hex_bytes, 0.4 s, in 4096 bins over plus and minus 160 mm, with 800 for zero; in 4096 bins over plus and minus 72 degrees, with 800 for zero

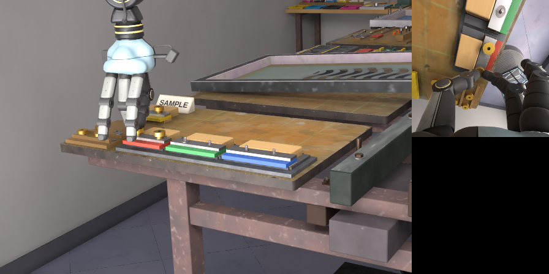R -169 368 1414, 0 100 -2, -32 -2 -95, 2, tips 0 -13 172, 30 95 176, 0 13 176, -30 100 174. Base. Camera 431, -2 28 96, 100 6 0

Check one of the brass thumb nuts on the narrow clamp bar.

7F27F382F7F77F6812C4A8006A085F80093973F8009ED8A280091D740800800800
